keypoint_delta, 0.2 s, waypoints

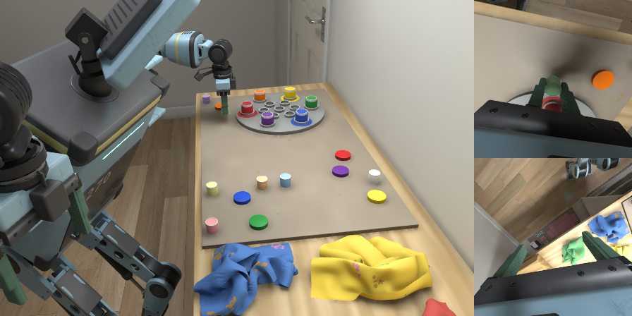R -254 359 366, 0 100 0, 32 0 95, 110. L -79 622 1344, 0 100 0, -2 0 100, 29. Base. Camera 1484, -3 53 85, 100 6 0

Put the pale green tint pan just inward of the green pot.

R500500500 L523459503500499471499499529 B500500500
